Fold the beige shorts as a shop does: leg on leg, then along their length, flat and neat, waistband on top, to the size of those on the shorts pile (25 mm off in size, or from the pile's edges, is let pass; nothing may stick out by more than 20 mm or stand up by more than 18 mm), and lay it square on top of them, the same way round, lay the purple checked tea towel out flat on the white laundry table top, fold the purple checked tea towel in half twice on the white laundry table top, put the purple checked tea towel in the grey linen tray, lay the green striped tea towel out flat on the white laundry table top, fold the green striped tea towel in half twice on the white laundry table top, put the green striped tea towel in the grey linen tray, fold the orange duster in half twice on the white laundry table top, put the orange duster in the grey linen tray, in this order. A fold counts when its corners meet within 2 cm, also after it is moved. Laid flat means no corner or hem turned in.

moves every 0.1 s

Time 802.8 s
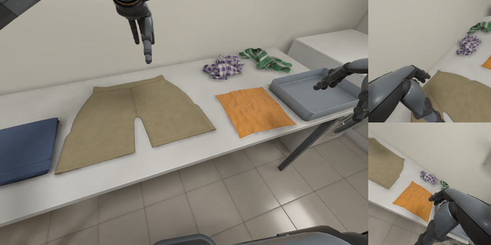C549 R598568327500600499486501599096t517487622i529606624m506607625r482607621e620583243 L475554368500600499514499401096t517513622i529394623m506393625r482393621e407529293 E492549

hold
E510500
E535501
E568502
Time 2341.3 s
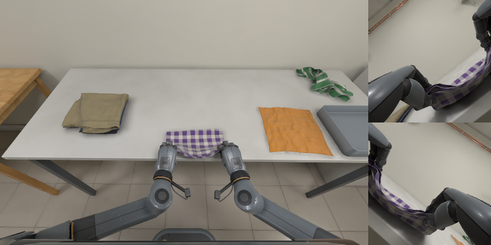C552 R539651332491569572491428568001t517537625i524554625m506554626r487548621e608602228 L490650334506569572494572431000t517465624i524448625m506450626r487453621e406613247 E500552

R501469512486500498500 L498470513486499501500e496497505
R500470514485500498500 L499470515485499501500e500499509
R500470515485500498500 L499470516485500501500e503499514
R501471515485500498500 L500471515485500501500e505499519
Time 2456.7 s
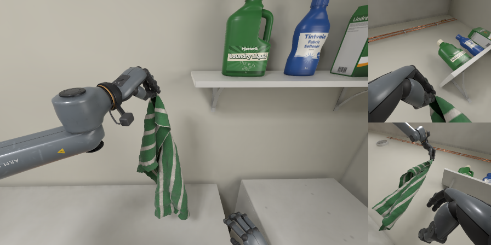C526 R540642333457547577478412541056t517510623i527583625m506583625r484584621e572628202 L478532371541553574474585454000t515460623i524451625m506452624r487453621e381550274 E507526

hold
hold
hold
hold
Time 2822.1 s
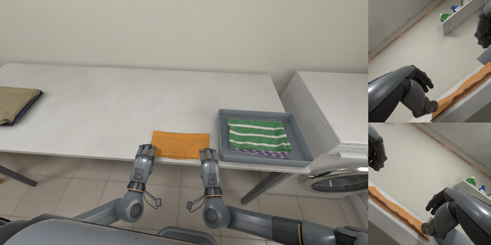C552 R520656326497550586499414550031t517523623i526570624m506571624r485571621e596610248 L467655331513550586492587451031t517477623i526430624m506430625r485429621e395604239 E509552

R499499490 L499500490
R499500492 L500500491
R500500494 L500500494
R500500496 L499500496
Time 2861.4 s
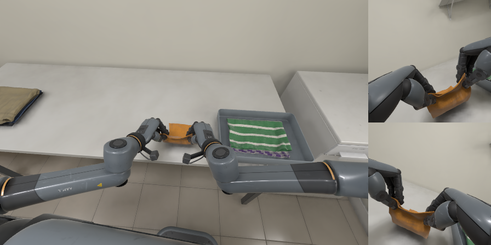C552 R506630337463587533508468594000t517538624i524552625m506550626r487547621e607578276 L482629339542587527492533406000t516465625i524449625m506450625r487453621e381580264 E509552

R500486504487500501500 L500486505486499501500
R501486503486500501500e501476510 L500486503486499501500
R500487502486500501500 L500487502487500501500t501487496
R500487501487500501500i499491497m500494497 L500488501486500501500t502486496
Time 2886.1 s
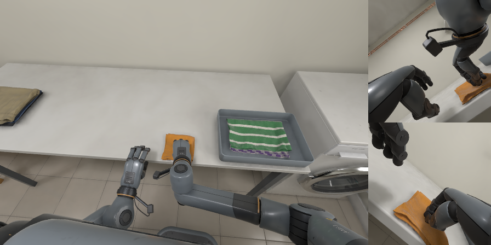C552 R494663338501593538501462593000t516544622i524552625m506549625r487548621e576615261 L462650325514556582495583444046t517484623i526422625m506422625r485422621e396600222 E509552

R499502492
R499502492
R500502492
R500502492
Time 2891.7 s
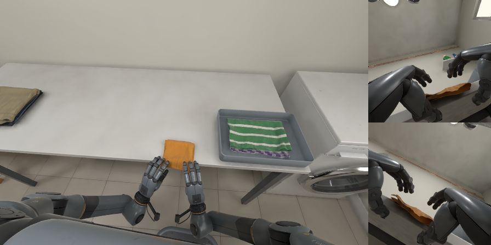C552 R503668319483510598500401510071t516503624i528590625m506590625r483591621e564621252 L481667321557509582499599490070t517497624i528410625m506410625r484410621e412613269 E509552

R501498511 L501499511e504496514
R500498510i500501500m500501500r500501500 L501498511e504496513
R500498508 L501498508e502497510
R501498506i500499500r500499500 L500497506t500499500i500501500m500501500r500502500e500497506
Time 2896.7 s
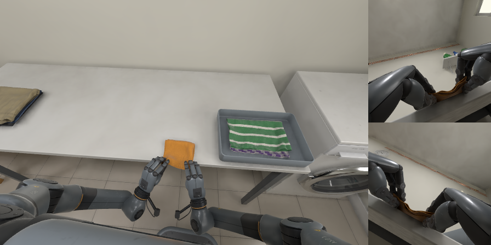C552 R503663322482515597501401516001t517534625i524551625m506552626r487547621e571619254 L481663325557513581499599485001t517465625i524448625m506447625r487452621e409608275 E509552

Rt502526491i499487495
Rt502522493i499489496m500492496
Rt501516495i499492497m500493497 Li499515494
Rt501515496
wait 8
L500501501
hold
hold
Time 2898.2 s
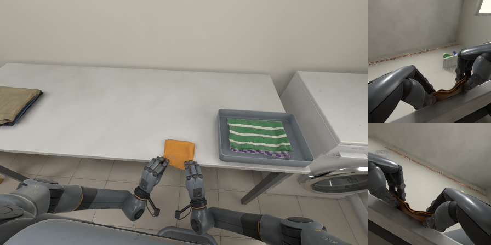C552 R503663322482515597501401516001t517534625i524551625m506552626r487547621e571619254 L481663325557513581499599485000t517464625i524447626m506447625r487452621e409608276 E509552

R500497501497500500500 L500496502497500501500
R500492502495500500500 L500492503494500501500
R501486503492500501500 L501486503491500501500
R501482504490500501500t501517495i499492497m500493497 L501481504489500501500t502482494i499512495m500506497
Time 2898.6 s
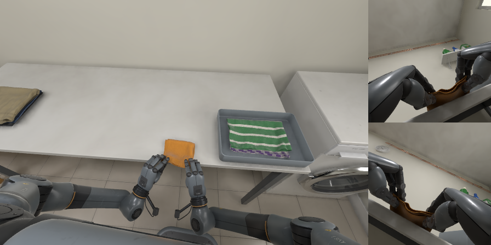C552 R504659322482525595502403526001t517534625i524551625m506552626r487547621e577617254 L481659326556523579497597475001t517464625i524447626m506447625r487452621e404604276 E509552

R501480504489500501500t501516495 L501479505488501501500t501484495i499511496m500505498
R501478506488500501500 L501478506488500500500t501486496i499510497
R501477507488500501500e522488503 L501477507488500501500
R501476508488500501500 L501476508488500501500t501486496i499509497m500504498
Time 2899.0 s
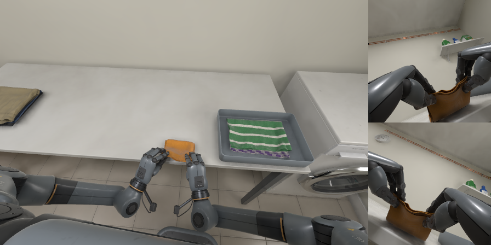C552 R504650325481542589503410543001t517533625i524550625m506551626r487547621e588613254 L481650328556538573496590457001t517465625i524449625m506447625r487452621e394593278 E509552

R501476509488500501500 L501476509488500501500t501483495i499509497m500505498
R502476508489500501500 L502477509488500500500t501485496i499508497
R503475508489500501500 L502475509489500500500
R504473509490500501500 L504473509491500501500
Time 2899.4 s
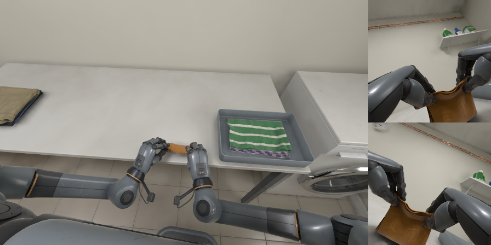C552 R505642328481555581505418557001t517533625i524550625m506551626r487547621e595608254 L482641331556550566495582443001t516465625i524448625m506447626r487452621e387582278 E509552

R506471509492500501500 L506472509492500501500t501485495
R508470509493500501500e515487503 L509471509492500500500t501486496
R511470509493500501500e516485504 L511470509493500500500
R514471509493500501500e516485502 L513471509493500501500
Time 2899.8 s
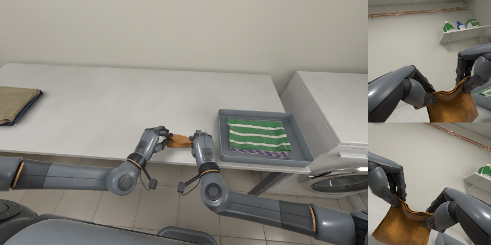C552 R509627333480566573506427568001t517533625i524550625m506551626r487547621e602603255 L487627335555559559494573432001t516465625i524448625m506447626r487452621e384573279 E509552

R515473510493500500500e515485501 L515473510493500501500e500487508
R516476510493500500500e514484502 L516477511493499500500e502491510
R518482510495501501500e515483500 L518482510495500500500
R520485510497501500500e515483498 L520485510497500500500
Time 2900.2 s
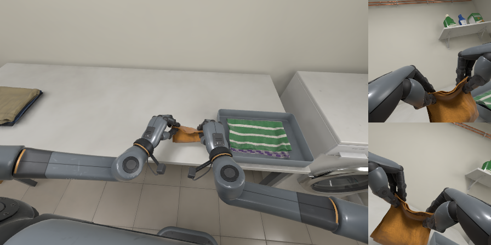C552 R517618337479572566506434574001t517533625i524550625m506551626r487547621e609595255 L494618340555565553493566425001t516465625i524448625m506447626r487452621e385569283 E509552

R523486510498500500500 L522486510498499500500
R525487510498500500500 L525487511498499500500
R528488510498500500500 L528488511498500500500
R530489511498500500500 L530489511
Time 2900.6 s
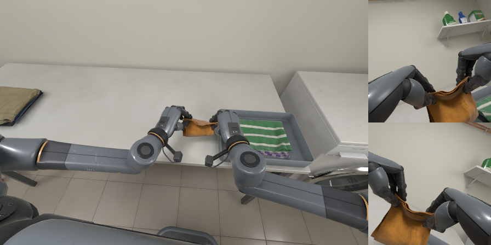C552 R528613341479574564506436577001t517533625i524550625m506551626r487547621e616586252 L506612344555567551493564423001t516465625i524448625m506447626r487452621e391574290 E509552

R530492511e516474491 L529492510499500500500e522511521
R529494510499500500500 L528493510498500500500
R529496510498500500500 L528496511498500500500
R528497510 L528498510t501485496
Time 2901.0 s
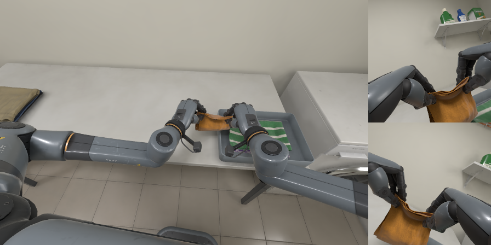C552 R541611346479576562506438578001t516533625i524550625m506551626r487547621e622575247 L519610349555568549493562422001t516465625i524448625m506447626r487452621e401579298 E509552

R528499511499501500500 L528499511499499500500t501486496e526509517
R528500511 L528500511
R529501511 L528501510t502485495
R530502510500500500500e505485491 L529501510t501486496
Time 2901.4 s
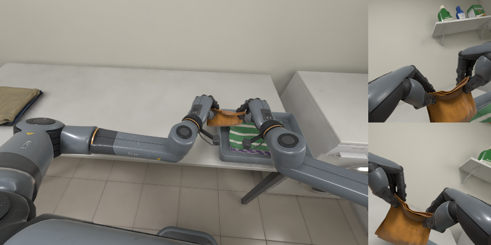C552 R554611351479576561507439579001t516533625i524550625m506551626r487547621e625569242 L531610353554569548494561421001t516465625i524448625m506447626r487452621e413584304 E509552

R529501510 L529501510
R529501511 L528501511t501485496e528502512
R528502510499500500500 L528502511499500500500t502483494i499511496m500505497
R528502510 L528502511t502481494i499512496m500506497
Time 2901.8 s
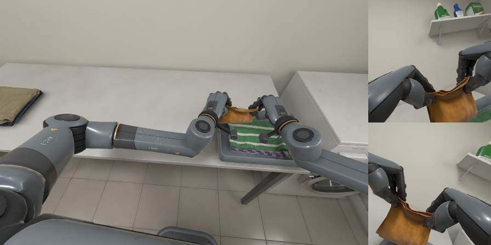C552 R567612355479577561507439579001t516533625i524550625m506551626r487547621e627564239 L544611358554569548493560421001t516465625i524448625m506447625r487452621e425586309 E509552

R528503510 L527502510t502479493i499513495
R527503510 L526503510t503477492i499513495m500507497
R526504510 L526504510t502478493e526500505
R525506511 L525506510t502480494i499511496m500506497
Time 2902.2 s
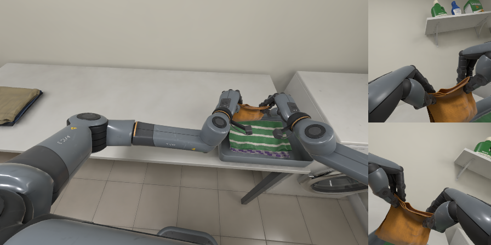C552 R579614360479577560507439579001t516533625i524550625m506551626r487547621e627565237 L556613363554569548493561421000t516465625i524449625m506448626r487452621e438587312 E509552

R524510511e498512497 L524511509t502478493m500507497
R522514510e494525495 L523515509t502480494m500506497
R519515509500499500500e489539491 L520515508t502478493m500507497
R518516507t501518495e484546489 L517515507t503477492i499513495
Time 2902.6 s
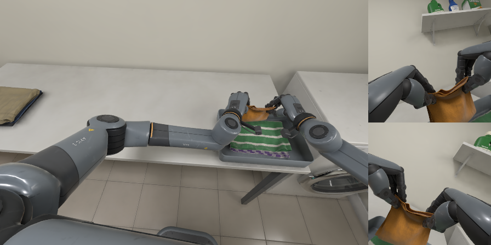C552 R588620364478577560506439579001t516533625i524550625m506551626r487547621e624576235 L566619367554569548493560421000t516465625i524449625m506447626r487452621e449589311 E509552

R515512504500501500500t501517496e484540491 L513512505t502478492i499512495
R510509502 L508508503500501500500t502484495i499509496m500505497
R504504501t502519495i499492497 L503503501t501485496
Rt501517495i499493497
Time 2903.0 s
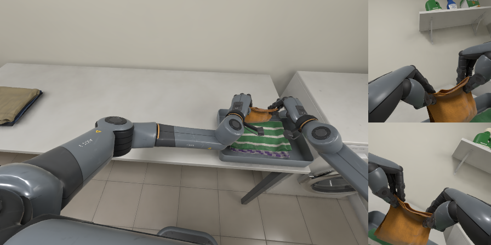C552 R592623365479577560507440579001t516533625i524550625m506551627r487547621e618589232 L569622368555569548493560421001t516466625i524450625m506447626r487452621e454590310 E509552

R499499500
Lm500505498
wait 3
Lt502483495
hold
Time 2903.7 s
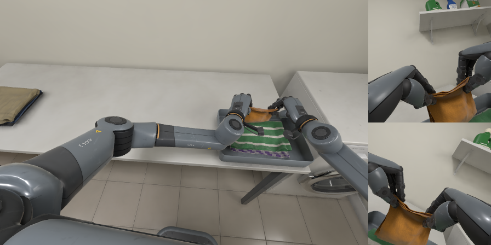C552 R592623365479577560507440579001t516533625i524550625m506551627r487547621e618589232 L569622368555569548493560421001t516466625i524450625m506447626r487452621e454590310 E509552

R500500501 L500500501499499500500
R500501503499500500500 L500501503
R500501506 L500502506
R501502509499500500500 L501504509499500500500
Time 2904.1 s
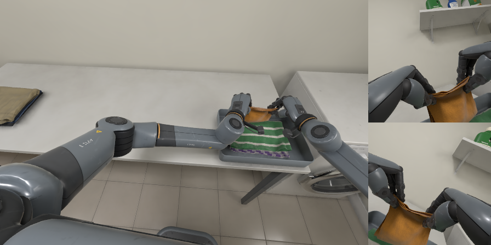C552 R592623366479577560507440580001t516533625i524550625m506551627r487547621e619588234 L569623369554569547493560420001t516466625i524450625m506447626r487452621e454590310 E509552

R500505511498500500500 L501505510498500500500
R500506511 L501506510498500500500
R501506509499500500500 L500507509
R500507507498500500500 L500508508499499501500
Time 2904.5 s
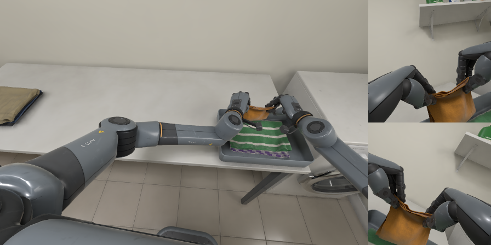C552 R592626370479579558507442581001t516533625i524550625m506551627r487547621e617589238 L570625373554571546494558419001t516466625i524450625m506447626r487452621e457590310 E509552

R501508507 L501509506
R502511506499500500500 L501510505499500500500
R501512505 L500512505
R501510504 L500511505499500500500
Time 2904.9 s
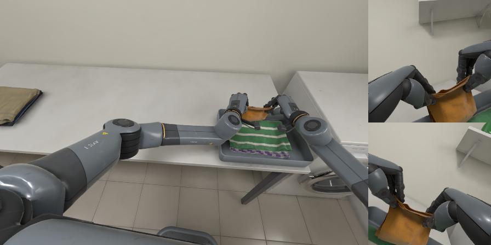C552 R592630373479580556507444582001t516533625i524550625m506551627r487547621e614594241 L570629376553572545494557418001t516466625i524450625m506447626r487452621e459591309 E509552

R500511502499500500500 L500510502e504499500
R500509498 L499508498499500500500
R500507494499500500500 L499506494498500500500
R499506490499500500500 L499506490
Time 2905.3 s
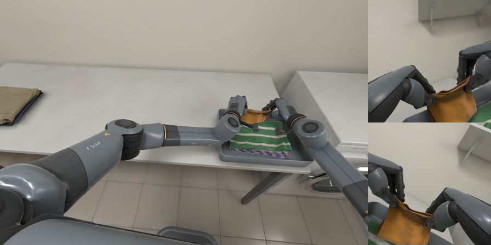C552 R592635373478581555507445583001t516533625i524550625m506551627r487547621e611598240 L570634376553573543494555416001t516466625i524450625m506447626r487452621e460591308 E509552

R498504488499500500500 L499505488
R499504487 L499505488499500500500
R498505489499500500500 L499505488
R498505490 L498505489
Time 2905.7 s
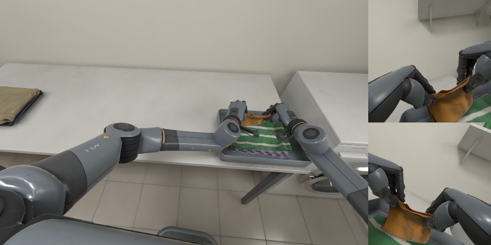C552 R592637368478581554507446584001t516533625i524550625m506551627r487547621e613597236 L569636371553573543494554416001t516466625i524450625m506447626r487452621e458593307 E509552

R499505490499500500500 L499505489499500500500
R500504490 L499505491
R499503491 L500503492
R499502494 L500502493
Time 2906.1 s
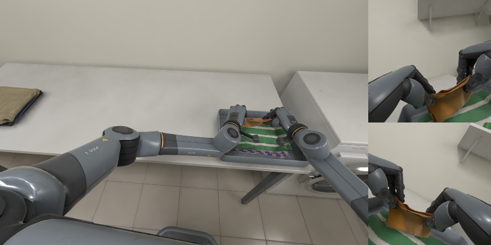C552 R591638364479582554507447584001t516533625i524550625m506551627r487547621e613597232 L569638366553573542494553415001t516466625i524450625m506447626r487452621e457595306 E509552

R499503496499500500500 L499502495
R499501498
hold
hold
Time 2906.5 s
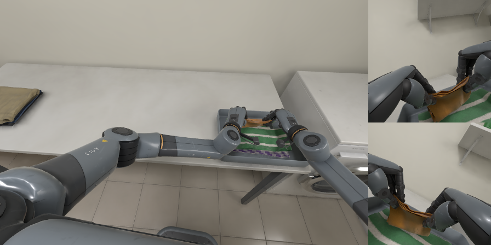C552 R591639362478582553507447585001t516533625i524550625m506551627r487547621e614596232 L569639365553573542494553415001t516466625i524450625m506447626r487452621e457595306 E509552

hold
hold
L500499499
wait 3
R500501498 L500501499
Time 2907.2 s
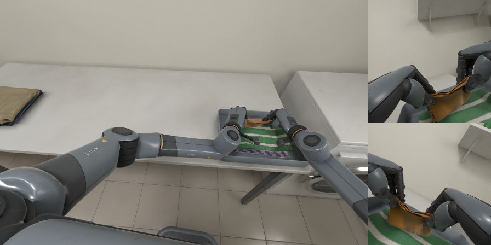C552 R591639362479582553507447585001t516533625i524550625m506551627r487547621e614596232 L569639365553573542494553415001t516466625i524450625m506447626r487452621e457595306 E509552

R500502496 L500502497
R500503495 L500503495
R500504493 L500503493e500499501
R500504492 L500503493499501501500e499499501
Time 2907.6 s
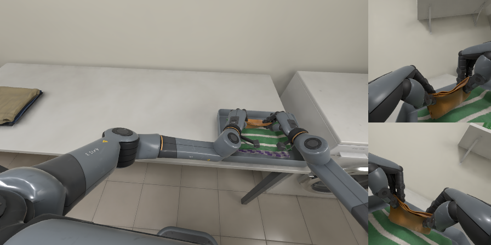C552 R591641360479582553507447585001t516533625i524550625m506551627r487547621e612598229 L569640363553574542493553415001t516466625i524450625m506447626r487452621e457596305 E509552

R500504493 L499504494e499501499
R499505493 L499505494500500500500
R499504494 L499504494
R499505494 L499504494
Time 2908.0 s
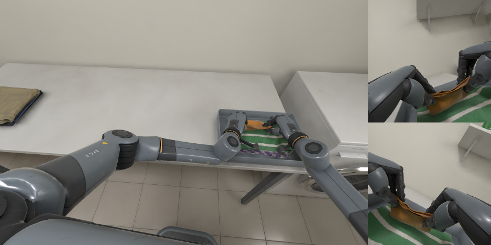C552 R591643357479582553507447585001t516533625i524550625m506551627r487547621e610600226 L569642360553574541493552415001t516466625i524450625m506447626r487452621e456597305 E509552

R499504494 L499504494
R500504494 L500505493
R500505493 L500505493
R499505493 L499504494
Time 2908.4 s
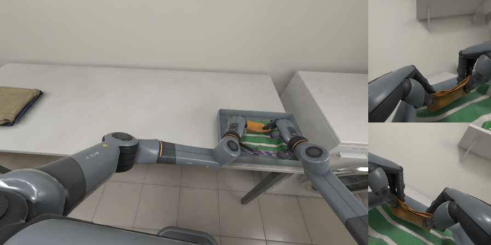C552 R591645354479582553507447585001t516533625i524550625m506551627r487547621e607603223 L568644357553574541493552415001t516466625i524450625m506447626r487452621e456598303 E509552

R499505494 L499504494
R499505494 L499505494
R500505494 L500505493
R500505494 L500505493
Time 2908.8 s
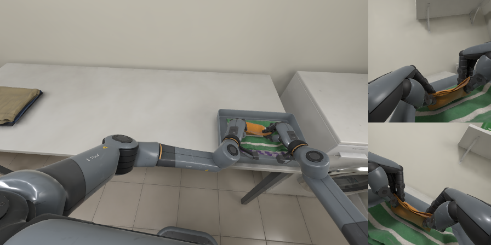C552 R591647351479582553507447585001t516533625i524550625m506551627r487547621e604605220 L568646354553574541493552415001t516466625i524450625m506447626r487452621e456600302 E509552

R499505494 L500505494
R499504494 L499505495
R500504495 L499504495
R500503497 L500503496
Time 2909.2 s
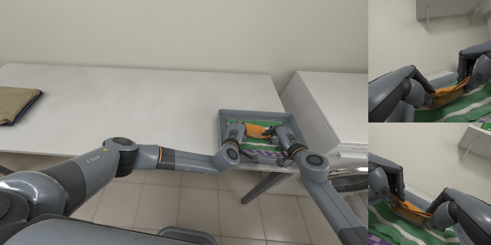C552 R591649349479582553507447585001t516533625i524550625m506551627r487547621e602607218 L568648352553574541493552415001t516466625i524450625m506447626r487452621e455601301 E509552

R499502498 L500502498
R500501499
hold
hold
hold
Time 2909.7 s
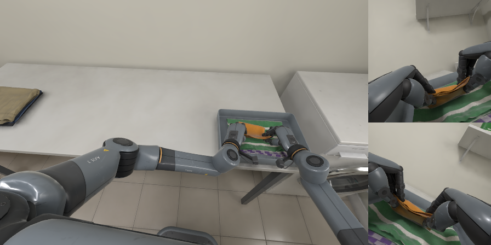C552 R591650349479582553507447585001t516533625i524550625m506551627r487547621e601608217 L568649352553574541493552415001t516466625i524450625m506447626r487452621e456601301 E509552

R499500499501500500500t501516496i499494498m500494497r500501500 L500500499501500500500t502485496i499506498r500499500
Rt501513497i500497499m500497498r500503500 L500500498t502488497i500503499m500503498r500498500
R499500498t501504498i501507501m500506499r499505499 L499500498t501497498i501493501m500496499r499490501
Rt500507498i500503500m500501498r500505500 L499500498t501494498i500497500m500499499r500495500
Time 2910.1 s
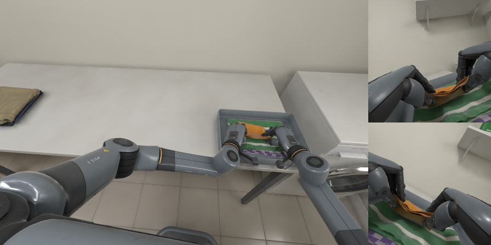C552 R590650348479582554507447584002t516534625i524551625m506553626r487549621e599609217 L568649351553574542493553416002t516466625i524449625m506447626r487450621e456601301 E509552

R499500498t500502498i500504498m500506498r499507500 Lt501499498i500496498m500494499r499493500
Rt501506498i501506499m500501498r500504500 L500500498t501495498i501494499m500499499r500499500e500498503
Rt501500498i501509496m500507498r499508500 L500500498t501501498i501489498m500493499r499493500
R499499498t501501499i501510498m500502500r500503500 Lt501499499i501490498m500498500r500497500
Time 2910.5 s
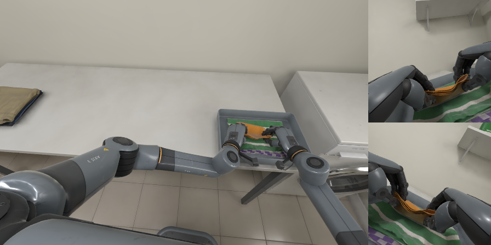C552 R590649348479582553507447584004t517537623i524558624m506558624r487556621e600609216 L568649351553574542493553415005t517463623i524442624m506442624r487444621e455601301 E509552

Rt500494499i501512498m500506500r499508500 L500499499t501506500i501490499m500494500r499492500
R500500498t500494500i500505502m500504501 L500499498t500505501i500497501r500495500
R500500498t500490500i500504502m500507500r499509500 L500500498t500509501i500496502m500493500r499492500
R500500498t500493501 L500500498t499506500i500499501m500496500r500496500
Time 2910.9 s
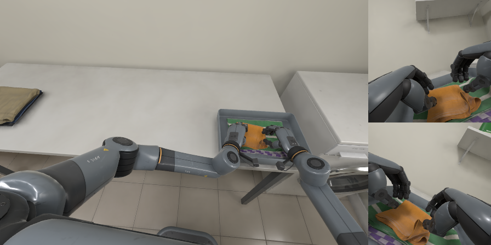C552 R590649347478582554507447584018t517531623i525567624m506564624r486564621e600608215 L568649350553574542493553415018t517469623i525434624m506436624r486436621e455601301 E509552

R500500498t500493501i500503501m500506501r499506500 L500499498t500507500i500497500m500494500r499494500
R500500498 L499499498
Rm500502500 L499500499500500499500i500498500
Lr500499500
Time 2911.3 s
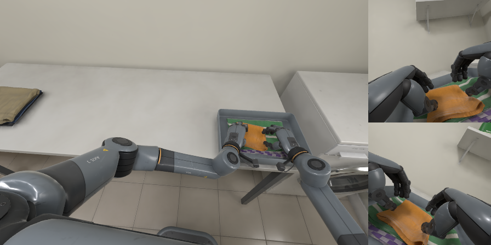C552 R590649346479582553507447584028t517524624i526570625m506569625r485570621e599608215 L568648349553574542493553416028t517475623i525431624m506431624r485430621e455601301 E509552

L500500500
hold
Rm500501500 Li500499500
R500499498 L500499498
R499499496t500499500i500501500m500501500r500501500 L500499496t500501500i500499500m500499500r500499500
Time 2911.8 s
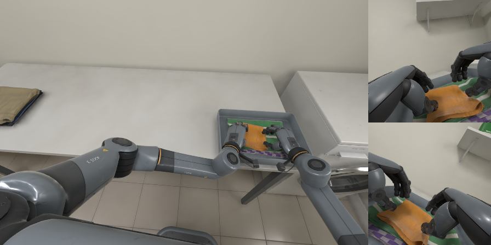C552 R590649346479582553507447584029t517524624i526570625m506570624r485570621e600608214 L568648349554573542493553415029t517476623i526430624m506430624r485430621e455601301 E509552

R499499495 L500499494i500499500
R499498494t500498500i500502500m500501500r500502500 L500499493t500502500i500498500m500499500r500498500
R500498492i500501500r500501500 L499499493m500499500r500499500
R500498492m500501500 L499498493i500499500
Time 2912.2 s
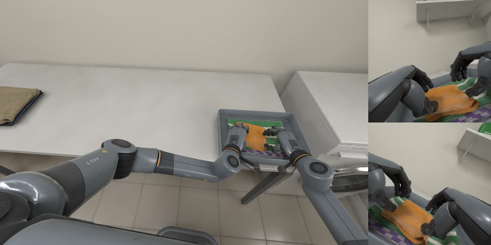C552 R590648343479582553507447584032t517522624i526571625m506571624r485572621e600607212 L567648346554573542493553415033t517478623i526428624m506429624r485428621e454602300 E509552

R499497493 L499497493
R499498493 L499497493
R499497494 L500497493
R499496494 L500497494
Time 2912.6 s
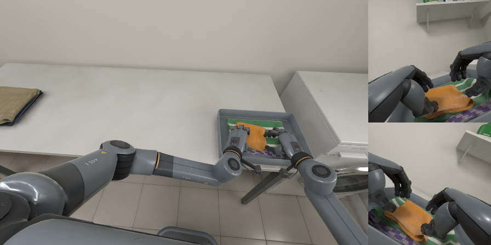C552 R590647340479582554507447584033t517522624i526571625m506571624r485572621e600606209 L567646343554573542493553416033t517478623i526428624m506428624r485428621e453603300 E509552

R500497494 L499497494
R500497495 L499497495500501501500
R499497497 L500497497
R499498498 L500497498500500500500
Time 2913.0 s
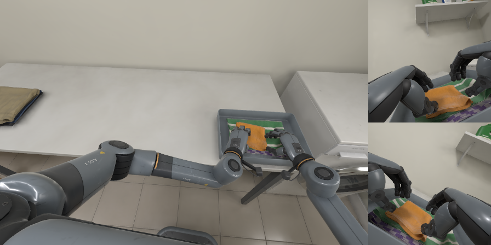C552 R590646338479582554507447584033t517522624i526571625m506571624r485572621e601605207 L567645341553574541492553416033t517478623i526428624m506428624r485428621e452603300 E509552

R500499498 L500499498
L500500499
hold
hold
R499495498 L499495498e499497503
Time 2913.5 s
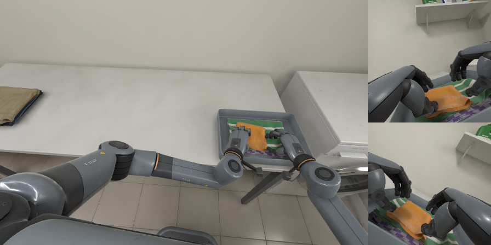C552 R590646338479582554507447584033t517522624i526571625m506571624r485572621e601605206 L567645341553574542493553416033t517478623i526428624m506428624r485428621e452603299 E509552

R499489494t500499500i500501500m500501500r500501500 L499489494t500501500i500499500m500499500r500499500e497496503
R499484490499499500500 L499483490e496498502
R499481488t500498500i500502500m500502500r500502500 L497480488t500503500i500497500m500497500r500497500e495499501
R501481487500500500500t500497500i500503500m500503500r500503500 L494480486500499500500t500503500i500497500m500497500r500497500e492499501
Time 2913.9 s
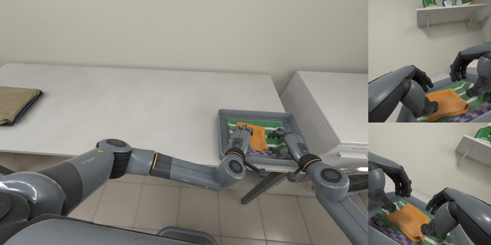C552 R589640334478582553507447585035t517521624i526572625m506572624r485573621e607597203 L566639337553574541492553416035t517479623i526427624m506427624r485427621e450602301 E509552

R502481488500501499500t500498500i500502500m500502500r500502500 L490480486500499501500t500503500e490499501
R503482489t500495500i500505500m500505500r500505500 L486481486500499501500t500505500i500496500m500496500r500496500e487500501
R504484490500500499500t500498500i500502500m500502500r500502500 L482483487500499501500t500503500i500498500m500498500r500498500e484499501
R505487490500501499500t500493500i501506500m500506500r499506500 L481485489501499501500t500506500i501494500m500494500r499494500e483499501
